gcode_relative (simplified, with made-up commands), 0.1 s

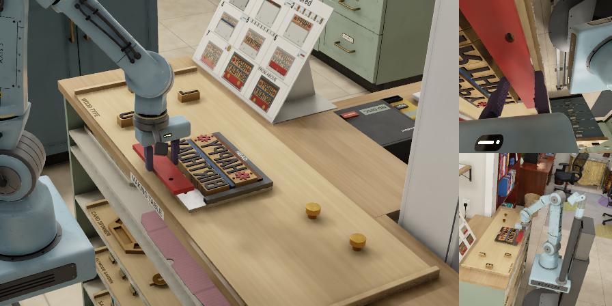R 312 -109 61, -1 -1 -100, -100 0 1, 43. Camera -199 -1320 860, 43 75 -51, 88 -48 3

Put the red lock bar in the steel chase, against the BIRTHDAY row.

G91 G1 X2.4 Y-0.2 Z-1.0 A0.2 B-0.3 C0.1 S33.8
